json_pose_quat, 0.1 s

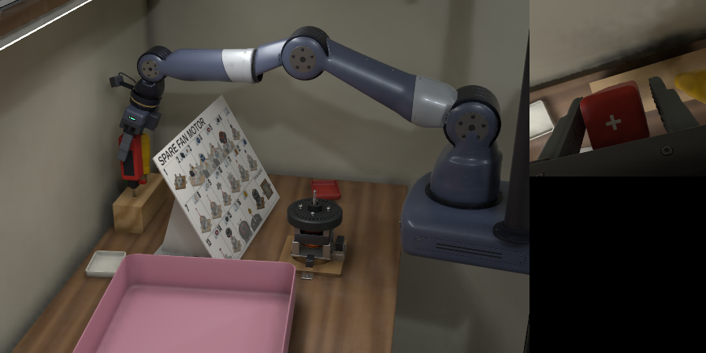R 817 92 188, 36 5 -93, 13 -99 0, 62. Base. Camera -75 1651 912, 31 -86 -41, -94 -34 0
{"arm": {"position": [0.817, 0.092, 0.188], "rotation": [0.013, -0.981, -0.065, -0.183], "gripper": 0.062}, "base": [0.000, 0.000, 0.000]}

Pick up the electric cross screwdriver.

{"arm": {"position": [0.819, 0.093, 0.174]}}
